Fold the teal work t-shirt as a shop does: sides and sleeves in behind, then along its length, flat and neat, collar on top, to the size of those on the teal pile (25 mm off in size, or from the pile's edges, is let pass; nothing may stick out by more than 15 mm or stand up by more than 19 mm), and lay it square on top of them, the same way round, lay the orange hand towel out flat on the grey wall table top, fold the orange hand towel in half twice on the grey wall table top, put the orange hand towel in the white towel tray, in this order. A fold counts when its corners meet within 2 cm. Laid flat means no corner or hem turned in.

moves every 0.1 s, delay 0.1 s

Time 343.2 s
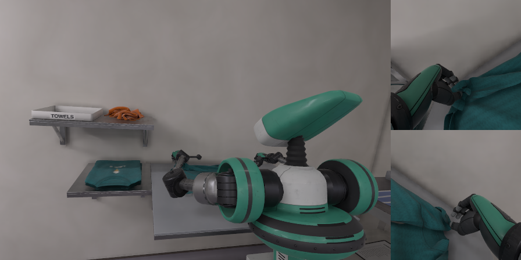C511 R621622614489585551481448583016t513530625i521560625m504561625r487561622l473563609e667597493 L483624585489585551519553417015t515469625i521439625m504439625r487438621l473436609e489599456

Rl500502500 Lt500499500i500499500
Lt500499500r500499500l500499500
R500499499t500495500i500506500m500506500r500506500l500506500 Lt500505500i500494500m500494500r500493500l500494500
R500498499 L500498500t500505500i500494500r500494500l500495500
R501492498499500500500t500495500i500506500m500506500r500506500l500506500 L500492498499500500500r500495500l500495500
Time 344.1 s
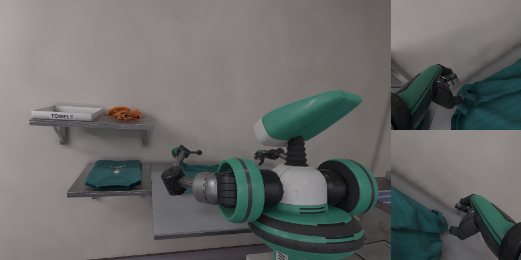C511 R622615612489588547481452585038t515521624i521574625m504573625r487574622l472575609e669594493 L483616583489587547520548415037t515479625i521427625m504427626r487427622l472425609e487596456

R504485475490500498500i500503500m500503500r500503500l500504500 L502482475489500498500t500503500i500497500m500497500r500496500l500497500
R502497468489500498500t500495500i500504500m500504500r500504500l500505500e519493492 L503493468489500498500t500504500i500497500m500497500r500496500l500496500e482492486
R501500462488500498500t500499500i500499500m500501500r500500499l500501500e522493490 L504496462488500498500i500496500m500496500r500496500l500494500
R501500457487500497500t500499500i500501500r500501500 L504497457488500498500t500505500i500496500m500496500r500496500l500496500
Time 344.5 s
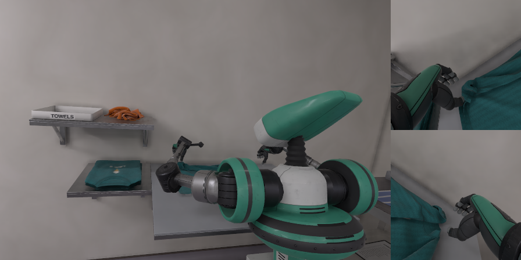C511 R624610601492594534479465591048t515516624i521578625m504578625r487579622l472581609e675590491 L485610572492594534521535409045t515483625i521423625m504423626r487422622l472420609e482591452

R500500453487500497500t500501500i500499500r500499500l500501500 L505496455488500497500t500509500i500492500m500492500r500492500l500492500
R499501454488500498500t500504500i500499500r500499500l500499500 L505498456488500497500t500509500i500492500m500492500r500492500l501496500
R499503458489500498500t500501500i500499500r500499500l500501500 L505499460489501497500l501498500
R499507462490500498500t500502500i500499500m500499500r500498500l500497500 L505502464490501498500l500498500
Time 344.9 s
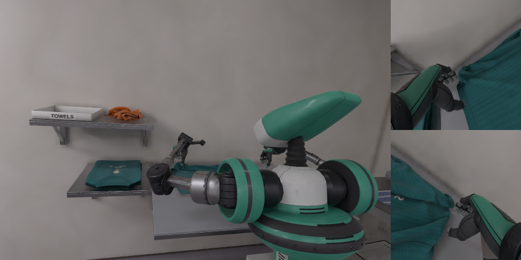C511 R624610582496598519479480596045t515518624i521577625m504577625r487578622l472581609e684588487 L488609554495598519522520405063t514492625i521414625m504414626r487414622l473413609e474590443

R498513465490500498500t501506500i500497500m500497500r500498500l500497500 L504505468490500498500e490495485
R498521468491500499500t500501500i500499500m500499500 L504509470491500498500
R497528470492500499500t500505500i500497500m500499500 L503511472492500498500
R498530474493500499500t500498500i500499500m500499500r500499500 L503513476493500499500
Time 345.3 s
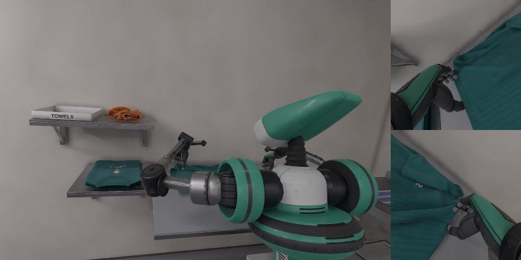C511 R624617568498600507478493597040t515521624i521575625m504576625r487576622l472578609e689588483 L490612540498600507522507403066t514493625i521413625m504413626r487412622l472410609e470588436

R498527479495499499500 L503512481495500499500
R499521486496500499500 L502509487496500499500
R499514491 L501506492
R499507495499500500500 L501503496
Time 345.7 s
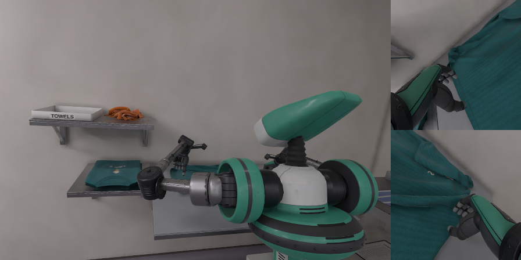C511 R624627560500600501478499598040t515519624i521574625m504575625r487575622l472578609e692590479 L491616533500600501522501403066t514493625i521413625m504413626r487412622l472410609e468589432

hold
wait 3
R500500500
R500502499
R500504499
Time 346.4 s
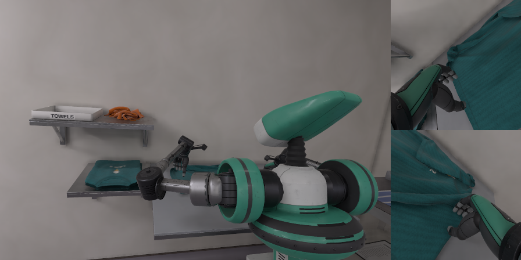C511 R623628560500600500478500598040t515519624i521574625m504575625r487575622l472578609e692591479 L491617532500600500522500403066t514493625i521413625m504413626r487412622l472410609e468589431

R500505500e501498500
R501504500
R501502500
hold
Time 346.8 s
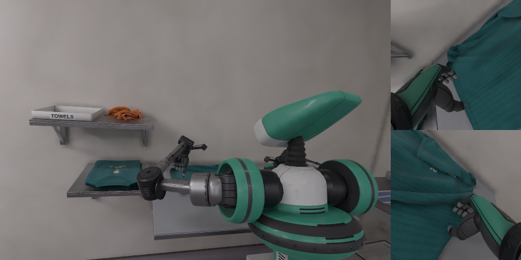C511 R624630560500600500478500598040t515519624i521574625m504575625r487575622l472578609e692590479 L491617532500600500522500403066t514493625i521413625m504413626r487412622l472410609e468589431

hold
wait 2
R499500500
R500501500
R500502500
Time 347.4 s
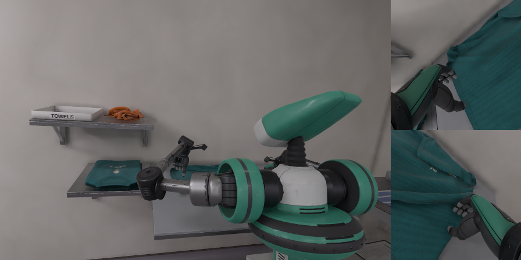C511 R623630560500600500478500598040t515519624i521574625m504575625r487575622l472578609e692591479 L491617533500600500522500403066t514493625i521413625m504413626r487412622l472410609e468589431

hold
R500502500i500501500
L500500500
hold
R500502499
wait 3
R501503498
R502502496
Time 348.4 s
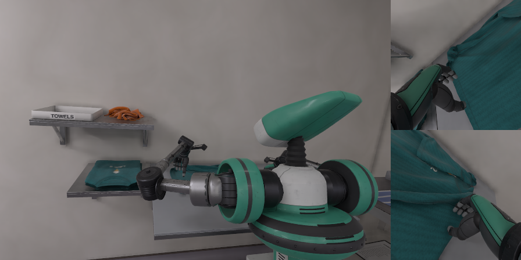C511 R623631560500600501478499598040t515519624i521574625m504574625r487575622l472578609e693591479 L491617532500600500522500403066t514493625i521413625m504413626r487412622l472410609e468589431

R503502493
R505502491499500500500
R506503488m501500501
R507503486t500499501i500500501
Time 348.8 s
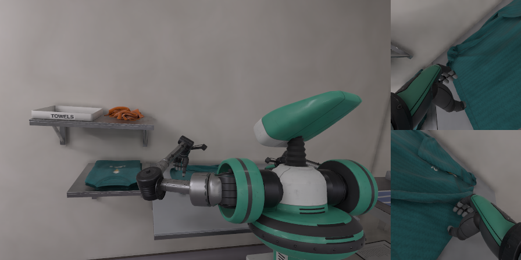C511 R624631557500600501478499597041t515519624i521575625m504575625r487575622l472578609e694590477 L491617532500600500522500403066t514493625i521413625m504413626r487412622l472410609e468589431

R507502485
R507503485t499499501
R507503485i500499500m499499500
R507503485i500498499
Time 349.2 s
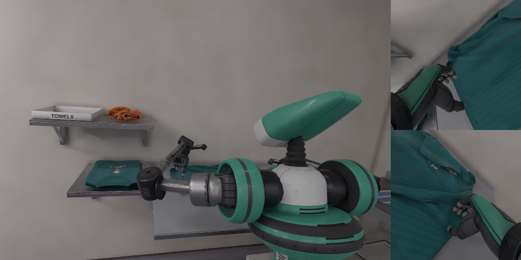C511 R627630552500600501478499597042t515519625i521576626m505575626r487575622l472578609e698589473 L491617532500600500522500403066t514493625i521413625m504413626r487412622l472410609e468589431

R508503485
R508503485t500499499
R507502485
R506502487
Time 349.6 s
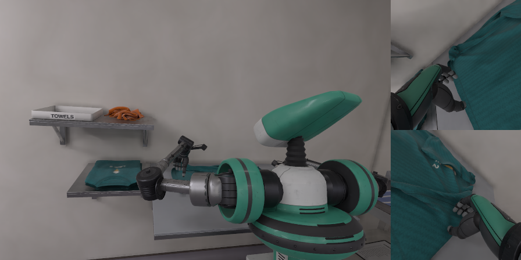C511 R630631547500600501478499597040t515520625i521574625m504575626r487575622l472578609e702587468 L491617532500600500522500403066t514493625i521413625m504413626r487412622l472410609e468589431

R505502489
R504502491
R503503494
R502503496
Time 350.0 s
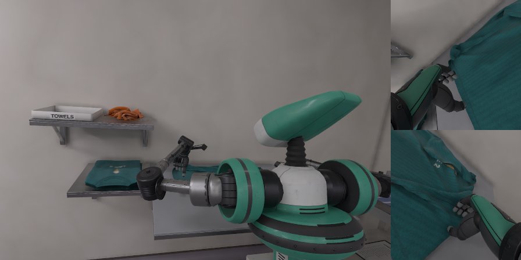C511 R632631542500600501478499597041t515519624i521574625m504575625r487575622l472578609e704585465 L491617532500600500522500403066t514493625i521413625m504413626r487412622l472410609e468589431

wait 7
Rt500500501
Rm501500500
hold
hold
hold
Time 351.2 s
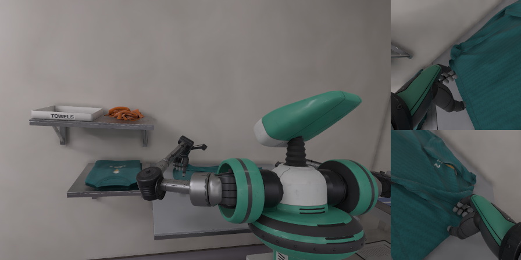C511 R632631542500600501478499597040t515520625i521574625m505575625r487575622l472578609e705585464 L491617532500600500522500403066t514493625i521413625m504413626r487412622l472410609e468589431

R501502499499500500500t499499500
Rm499500500
R501500500t499498499
R501497501
R501491503t500496499i500502500m500502500r500502500l500502500
R501483505t500499500l500501500
R502480509t501497500i500505500m500504500r500505500l500504500
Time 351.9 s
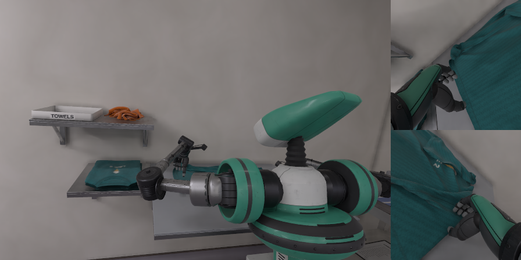C511 R632629542500600500478500598042t514518624i521574625m504575625r487575622l472578609e705585465 L491617533500600500522500403066t514493625i521413625m504413626r487412622l472410609e468589431

R503481514t500499500i500502500m500502500r500502500l500501500
R504485521t500495500i500505500m500505500r500505500l500505500
R506487528499500500500t500499500i500501500m500501500r500501500l500501500
R505489533t500495500i500506500m500505500r500505500l501505500
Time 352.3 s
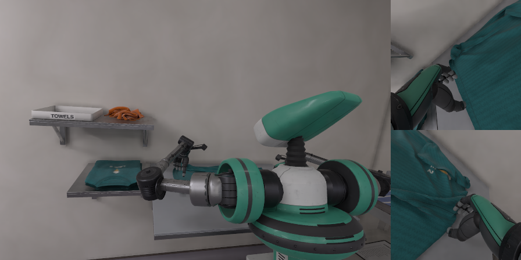C511 R633622547500600500478500597049t515515624i521578625m504579625r487579622l472581610e703585468 L491617532500600500522500403066t514493625i521413625m504413626r487412622l472410609e468589431

R504491535t500499500i500501500m500501500r500501500l500501500
R502494535t500494500i500505500m500506500r500506500l501503500
R501497534t500499500i499500500m500501500r500501500l500501500
R498499529t500495500i500505500m500505500r500505500l500505500e483500518
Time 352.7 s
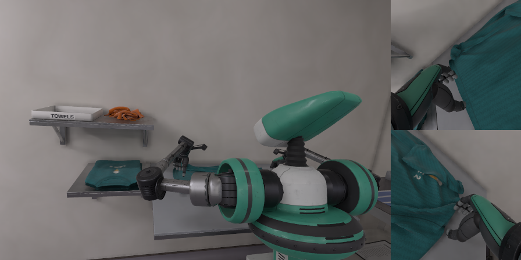C511 R635618561500600498478502597056t515511624i521582625m504582625r487583622l472585610e696587476 L491617533500600500522500403066t514493625i521413625m504413626r487412622l472410609e468589431

R497501524t500499500i500501500m501500500r501500500l500502500
R497501517t500497500i500503500m500503500r500503500l500502500
R499502511l500501500
R499500506i500502500
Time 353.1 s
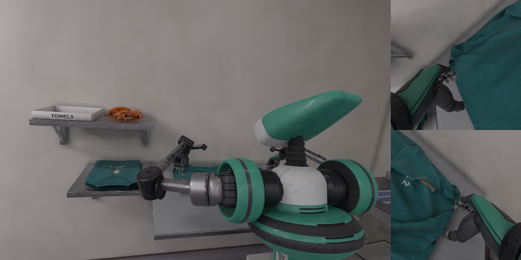C511 R634618571500600498478502597063t515508624i521586625m504585625r488586622l472588609e690587482 L491617532500600500522500403066t514493625i521413625m504413626r487412622l472410609e468589431

hold
R500500500
hold
hold
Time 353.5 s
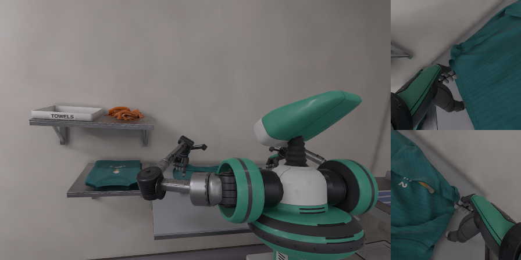C511 R633619573500600499478501597066t515507624i521587625m504587625r487588622l472589609e689588483 L491617532500600500522500403066t514493625i521413625m504413626r487412622l472410609e468589431

R499501500 L500502500
R499504501t500501500r500499500l500499500 L501506499
R498508502500499500500i500498500m500499500l500501500 L501511498
R497511504501498500500t500502500i500497500m500498500r500498500l500499500 L502515498
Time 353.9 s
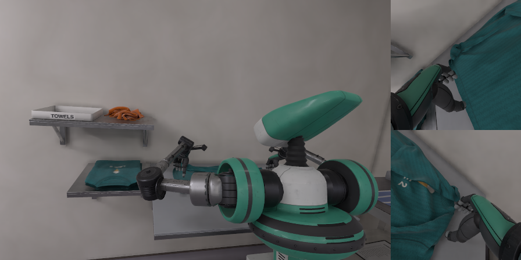C511 R633619573500600499478501598066t515507624i521587625m504587625r487588622l472589609e688588483 L491618532500600500522500403066t514493625i521413625m504413626r487412622l472410609e468590431

R496513504501498500500t501505500i500498500m500499500l500499500 L502518498
R496514504502498500500t500502500i500498500m500498500r500498500l500498500 L503519498
R496513504502498500500t500504500i500498500r500498500l500498500 L502519497
R496512504501498500500t500506500i500496500m500498500r500494500l500494500 L502518497501500500500
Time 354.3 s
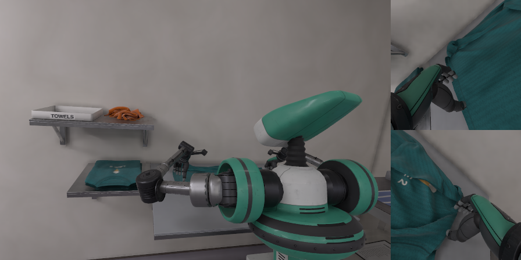C511 R632624575500600500475500597060t515510624i521585625m504586625r487586622l472588609e687590483 L492625532500600500522500403066t514493625i521413625m504413626r487412622l472410609e468592430

R497510503501498500500t500499500i500499500r500499500l500499500 L502513498
R498506502t500498500 L501509499
hold
R500500500
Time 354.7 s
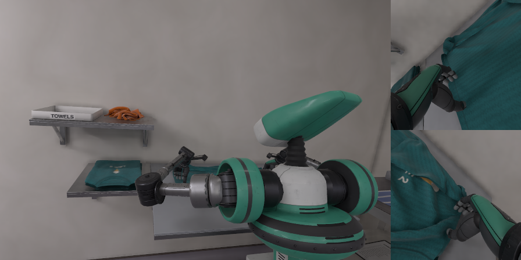C511 R630629576500600502473498596057t515512624i521583625m504584625r487583622l472585609e687591484 L493631531500600501522501403066t514493625i521413625m504413626r487412622l472410609e468593428

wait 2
R500501500 L501501500
R500502500 L501502500
R500504499 L500504499
R500504499 L500504499
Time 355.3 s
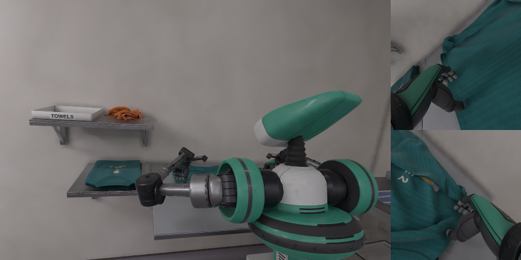C511 R630629577500600502473498596058t515511624i521583625m504584625r487584622l472586609e686592484 L493631531500600501522501403066t514493625i521413625m504413626r487412622l472410609e468594428

R500504500 L500504500
R500504500 L500504500
R500505500 L500505500t501500500
hold
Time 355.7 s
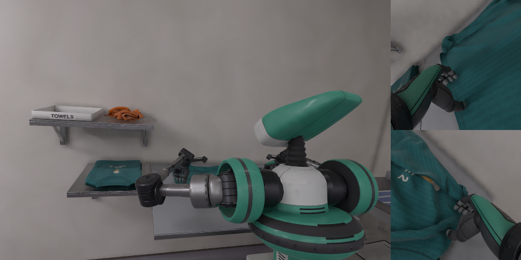C511 R630630576500600502473498596058t515511624i521583625m504584625r487584622l472586609e686592483 L493633531500600501522501403066t514494625i521413625m504413626r487412622l472410609e468594428

hold
R500505500 L500505500
hold
Lm501500499
Lt502500500
Ri501501500
Rt501499501
Rm500499501
Lt502501500i499500500m500501501
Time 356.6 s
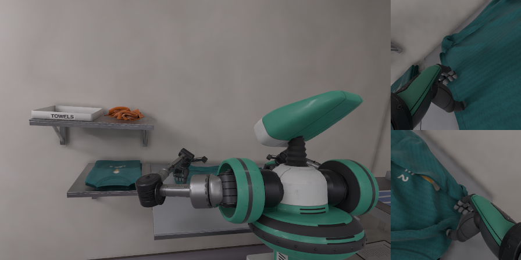C511 R630630576499600503473497596058t515511625i521583625m504583625r487584622l472586609e687592483 L493633531500600501522501403066t515493624i521413625m505412624r487412622l472410609e468594428

Lm499501501
Ri500500501
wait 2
Rt500498500m500499500r500497500l500497500 Lt501496500i500502500r500505500l500505500
Rt500507499i500496499m500497499r500494500l500494500 L500505500499500499500t501490500i500505500m500503500r500506500l500506500
Rt501519497i499490498m500494498l500494500 Lt501479499i500510500m500505500
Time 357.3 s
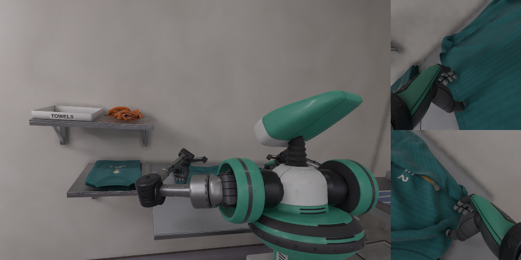C511 R630630577499600503473497596058t515510625i521583626m504583626r487583622l472584609e687592483 L493633531500600501522501402065t514493624i521413625m504413625r487415622l472414609e468594428

Rt502532494i499483498m500490498r500496500 Lt502468495i500516499m500510499r500503500l500502500
Rt503533491i499481497m500488498r500494500l500495500 Lt503467492i500519497m500512498r500504500l500504500
Rt502521494i500484498m500489499r500491500l500492500 Lt502478494i500516498m500512499r500508500l500508500
Rt500506498m500491499r500489500l500489500 Lt501493499m500509500r500511500l500511500
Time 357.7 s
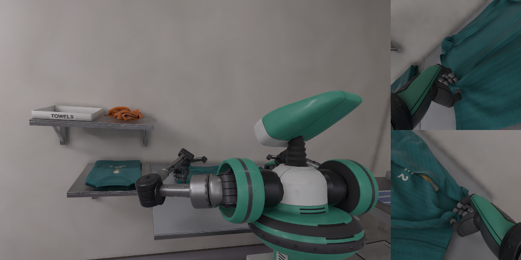C511 R630631577499600503473497596012t517542619i520567623m504571623r487575622l472577609e687592483 L493633531501600501522501402018t517460619i521430624m504424623r487420622l472419609e468594428

R501504499t499495503i500496500m500494501r500490500l500490500 L500504499t499505503i500504500r500511500l500510500
Rt498491504i500499501r500492500l500492500 Lt499509504i500501501m500503501r500509500l500508500
Rt499491504r500494500l500495500 Lt499508503m500502501r500507500l500506500
R500505499t499492503i500501501m500499501r500496500l501496500 L500505500t499507503i500499501l500504500
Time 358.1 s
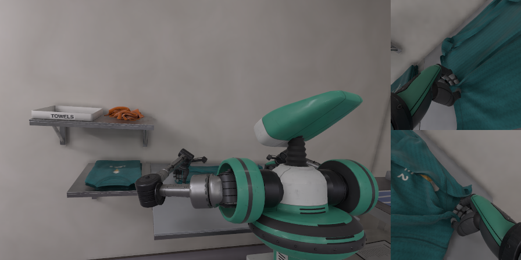C511 R630631577499600503473497596010t516539621i520562624m504564624r487564622l472565609e687592483 L493633531501600501522501402014t516462621i521435624m504432624r487433622l472431609e468594428

Rt499494502r500497500 L500506500t499505502r500503500l500503500
Rt499495502i501502501r500499500l500499500 Lt499505502m500500501r500501500l500501500
R501506500t500493501i501504501m500503500r500504500l500504500 L500506499t499508502i500496501m500498501r500497500l500497500
Rt500491502i501507502m500506501r500509500l500508500 Lt499512502i500493501m500496501r500492500l500492500
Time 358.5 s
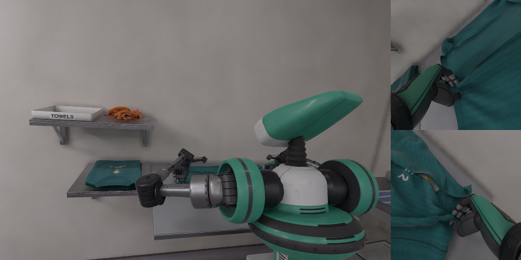C511 R630631576499600503473497596015t515533623i521562624m504563625r487560622l473563609e687592483 L493633531501600502522501403017t516466623i521435624m504433624r487436622l472434609e468594428

R500506500t500491501i500508501m500507500r500509500l500509500 Lt499512502m500495501r500491500l500492500
Rt499492501i500509501m500506501 Lt500513501i501493501m500495501
Rt499493501i500508501m500505501r500503500 Lt500512501m500496501
R500505500t500494501i500507501 L499506500t500511501i501496501
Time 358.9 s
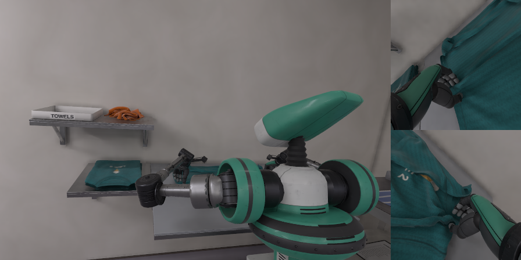C511 R631630576499600503473497596028t515526624i521567624m504569625r487570622l472572609e687592483 L493633531501600501522501403030t515474624i521429625m504429625r487427622l472426609e468594428

Rt500494501i500506502 Lt500509501m500497501
Rt500500501i500503501m500501500r500496500l500497500 Lt500499500i500501500m500499500r500506500l500505500
R500506501t501509499i500497500m500498500r500495500l500496500 L500506500t501489499i499505499m500503500
R500506501t502518496i500493498m500495499l500496500 Lt501481496i499510498m500505499
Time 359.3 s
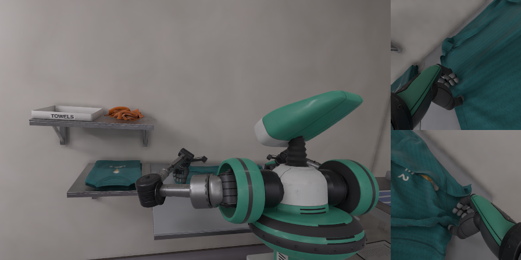C511 R631630576499600503473497596033t515523625i521570625m504571625r487569622l472571609e687592483 L493633531501600501522501402037t515479624i521428626m504427625r487430622l472428609e468594428

Rt502522493i500490497m500493498l500497500 Lt502476494i499512497m500507498
R500505500t502523492i500488497m500492498r500498500l500497500 Lt502476492i500514497m500508498r500503500l500503500
Rt501514495r500498500 Lt502485495r500504500l500504500
R500504499t501513495i500490498m500495499r500497500l500498500 Lt501488495i500510497m500506499r500504500l500505500
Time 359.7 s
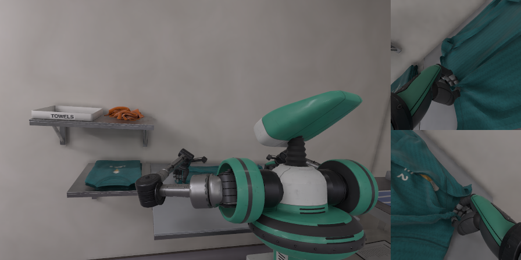C511 R630631577499600503473497596002t517545619i521561623m504563623r487565622l472567609e687592483 L493633531501600501522501403003t517455619i521439623m504436623r487434622l472432609e468594428

Rt501512495i499490497m500495499r500497500l500497500 Lt501490496r500504500l501505500
Rt502514494i499488497m500494499r500497500l500497500 L500505500t501486494i499512496m500506499r500504500
R500505499t502515493i499487496r500497500l500497500 Lt501485493m500506499l500503500
Rm500494499r500497500l500497500 Lt501486494r500503500
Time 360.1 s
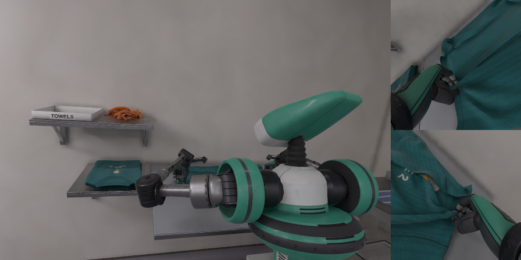C511 R630631577499600503473497596000t516547619i520561624m504561623r487561622l472563609e687592483 L493633531501600501522501402001t517455619i520440624m504439623r487439622l473437609e468594428

R501506500t502513494i500487496r500497500l500497500 L499506499t501487494i500512496l500502500
Rt502516492i500485495m501494498 Lt502484492i500515495m501506498r500502500l500502500
Rt502517491m501494497r500498500l501498500 L499506500t502483492m501507498
Rt502518491i500484495m501493498r500498500 Lr500502500
Lt502482491i499516494l500501500
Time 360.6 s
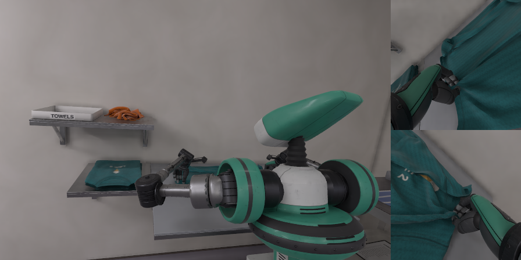C511 R630631577499600503473497596000t517547620i521561624m505559624r487558622l472560609e687592483 L493633531501600502522501402000t517455620i521440624m504440624r487442622l472440609e468594428

Rt502519490i499484494l500499500 Lm500507498
Rt502520490i498483494m500492497r500498500l500498500 Ll500501500
Lt502481491
Li500517494r500501500l500501500
R501506500t502521489i500482493l500499500 L499506500
Rm500492496r500499500l500499500 Lm500507497r500502500l500501500
